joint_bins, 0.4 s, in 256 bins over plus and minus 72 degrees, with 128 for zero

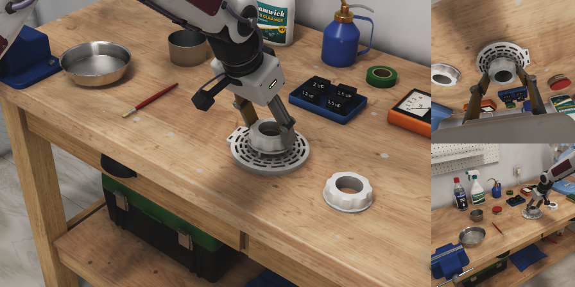R joints 2 48 81 -2 26 4, 737 -30 54, 41 -3 -91, 7 100 0, 73. Camera -15 -525 685, 62 51 -60, 63 -78 0

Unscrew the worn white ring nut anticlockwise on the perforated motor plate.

134 130 123 157 137 66 113
